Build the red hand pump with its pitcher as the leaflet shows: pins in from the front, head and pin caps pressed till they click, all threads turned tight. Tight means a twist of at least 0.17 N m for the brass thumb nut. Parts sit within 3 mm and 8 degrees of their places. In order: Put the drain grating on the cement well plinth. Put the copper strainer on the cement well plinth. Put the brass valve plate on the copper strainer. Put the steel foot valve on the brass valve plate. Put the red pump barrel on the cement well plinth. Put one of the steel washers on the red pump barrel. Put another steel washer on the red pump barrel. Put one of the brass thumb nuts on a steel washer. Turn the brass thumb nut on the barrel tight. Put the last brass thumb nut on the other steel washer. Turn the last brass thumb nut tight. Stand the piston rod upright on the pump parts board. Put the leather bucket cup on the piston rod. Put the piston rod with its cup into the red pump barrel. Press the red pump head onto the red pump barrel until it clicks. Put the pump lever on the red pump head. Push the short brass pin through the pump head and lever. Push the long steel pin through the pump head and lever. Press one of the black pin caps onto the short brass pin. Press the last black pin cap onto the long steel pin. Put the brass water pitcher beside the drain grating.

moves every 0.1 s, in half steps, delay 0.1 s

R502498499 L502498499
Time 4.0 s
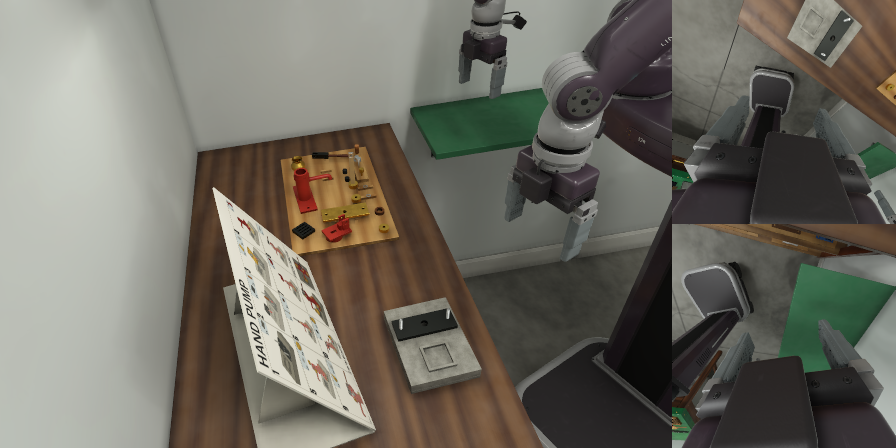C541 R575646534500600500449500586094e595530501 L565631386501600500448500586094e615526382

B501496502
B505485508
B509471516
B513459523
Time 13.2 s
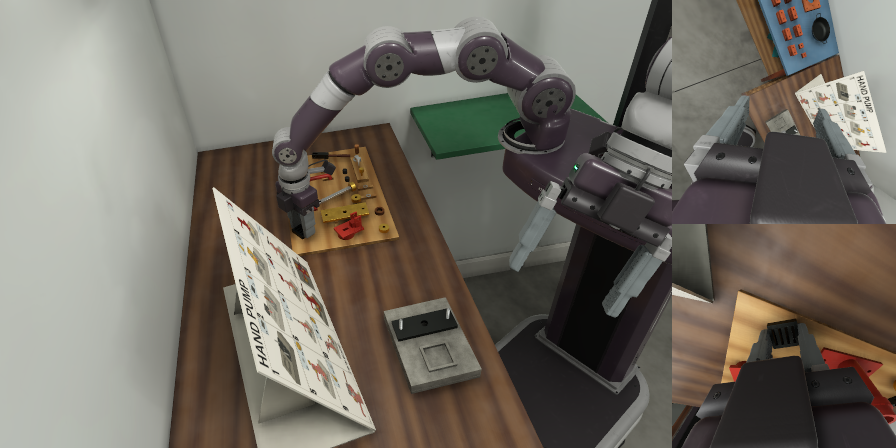C541 R464699476501600500433500574039e516596475 L551605339458587472413471540094e632541392

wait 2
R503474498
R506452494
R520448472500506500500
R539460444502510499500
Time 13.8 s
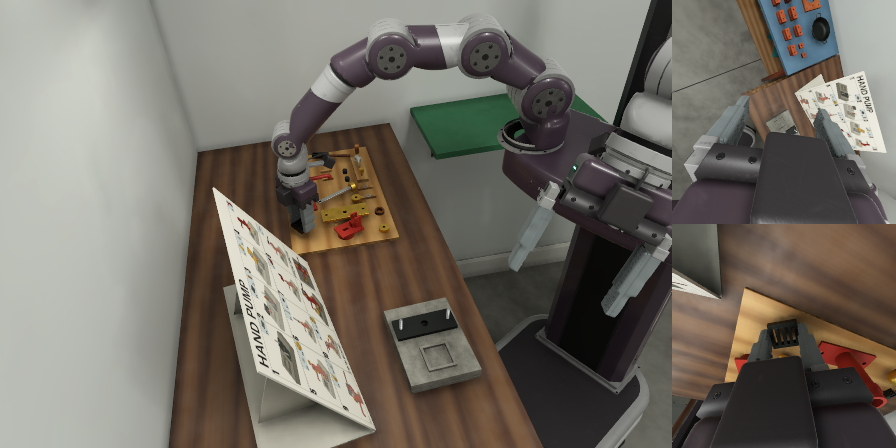C541 R464693475500600500434500575039e517592475 L551605339458587472413471540094e632541392

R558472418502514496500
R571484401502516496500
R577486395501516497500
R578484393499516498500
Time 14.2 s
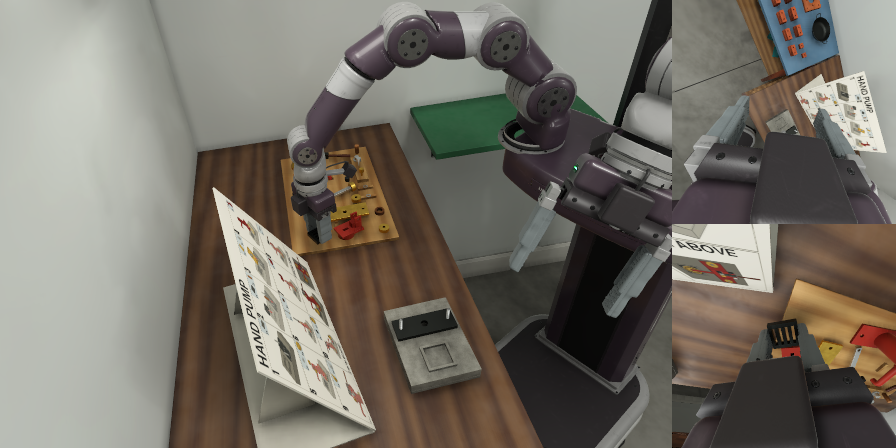C541 R477689457501600502442499581039e523583465 L551606339458587472413471540094e632541392

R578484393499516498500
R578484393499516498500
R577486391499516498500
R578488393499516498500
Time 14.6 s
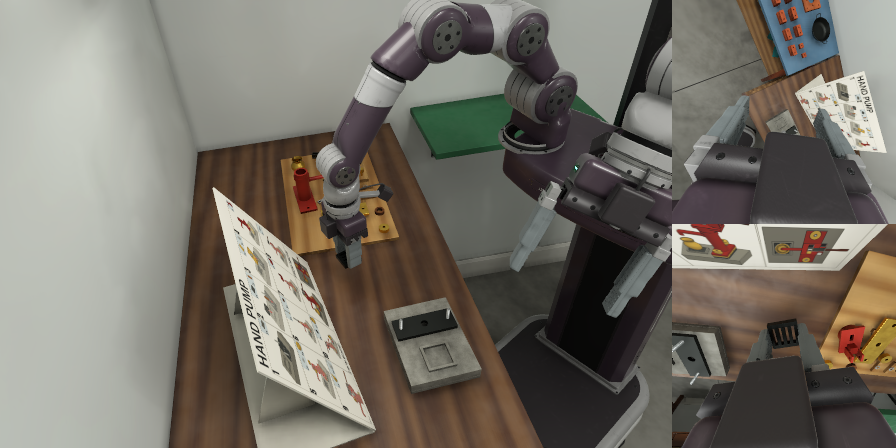C541 R491686437501600502451499587039e532576452 L551605339458587472413471540094e632541392

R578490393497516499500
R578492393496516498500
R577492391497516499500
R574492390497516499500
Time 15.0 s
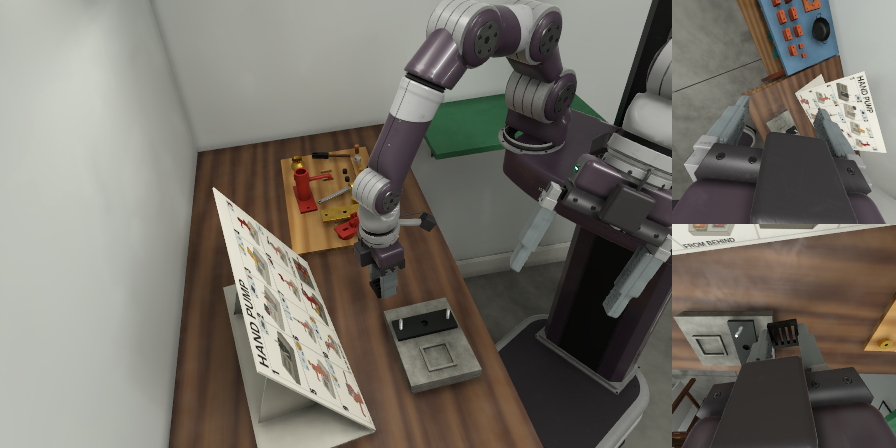C541 R507684414502600502462499592039e542573440 L551605339458587472413471540094e632541392

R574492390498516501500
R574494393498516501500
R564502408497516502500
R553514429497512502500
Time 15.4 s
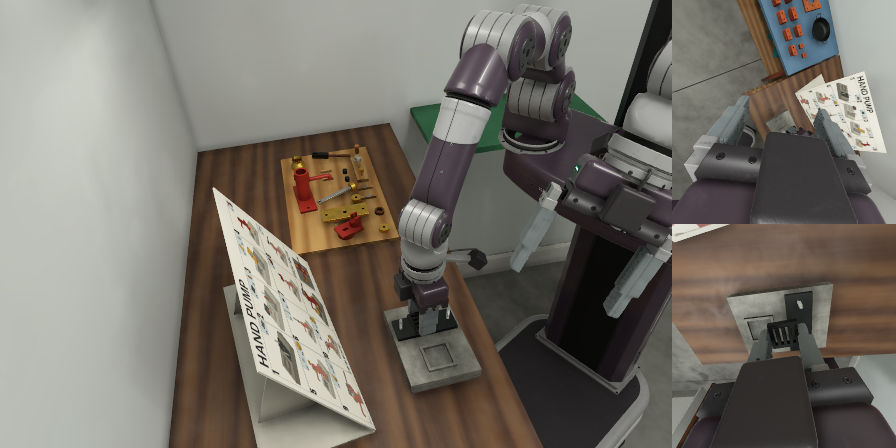C541 R524683388501600501475499597039e552575428 L552606338458587472413471540094e632541392

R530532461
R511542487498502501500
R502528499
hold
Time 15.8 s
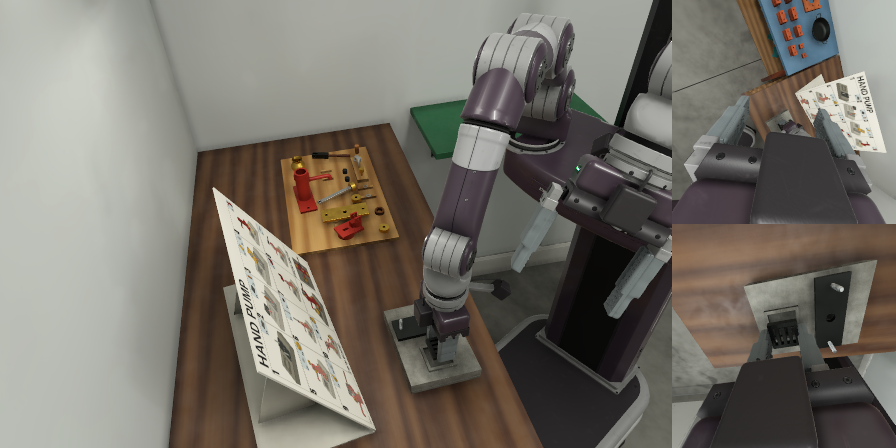C541 R529690381500600501479499598039e555580421 L552606338458587472413471540094e632541392

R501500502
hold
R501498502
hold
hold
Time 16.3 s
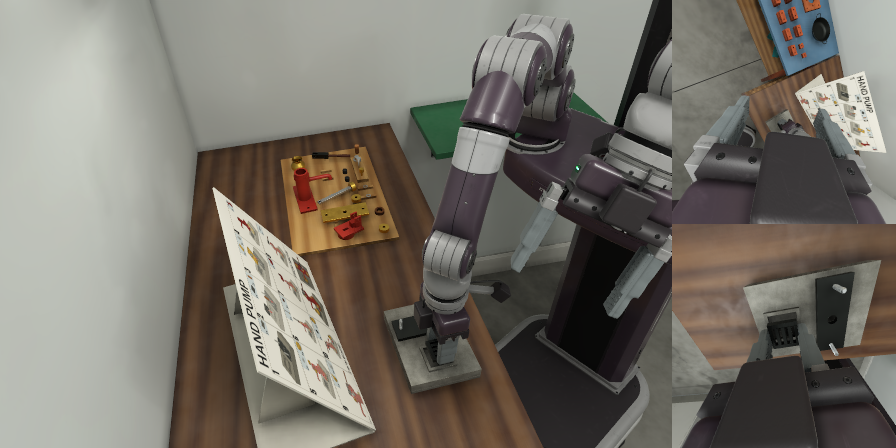C541 R529691381500600500479500598039e555581420 L552605338458587472413471540094e632541392

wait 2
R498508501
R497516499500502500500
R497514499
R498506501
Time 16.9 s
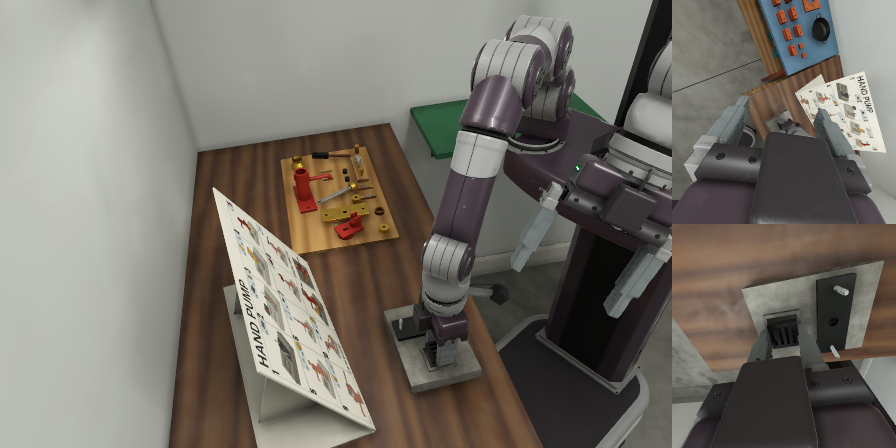C541 R529692381500600501479499598039e554583420 L552605339458587472413471540094e632541392

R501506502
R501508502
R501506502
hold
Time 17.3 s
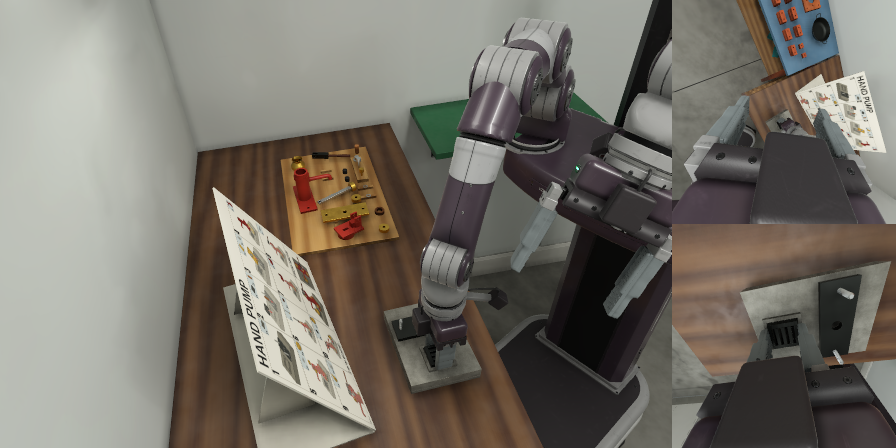C541 R529695381500600500480500598039e554584419 L552605339458587472413471540094e632541392

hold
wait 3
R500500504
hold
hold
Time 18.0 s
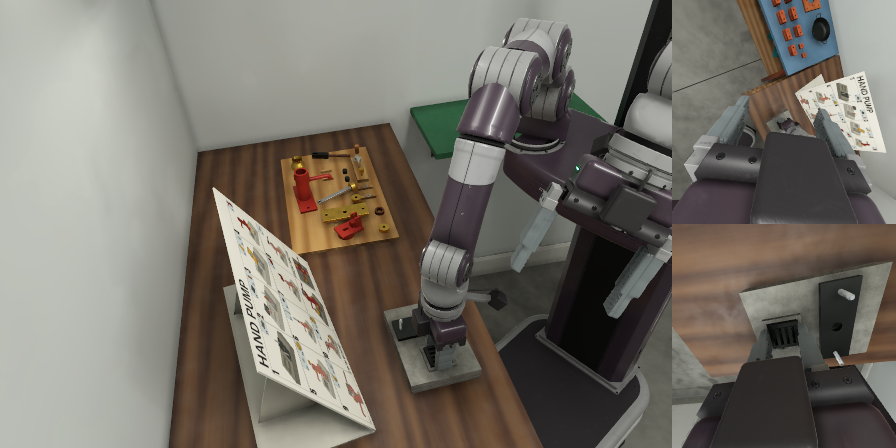C541 R528695381500600500480500598039e553585419 L552605338458587472413471540094e632541392

hold
R501500502500500500510
R501500502500500500509
hold
hold
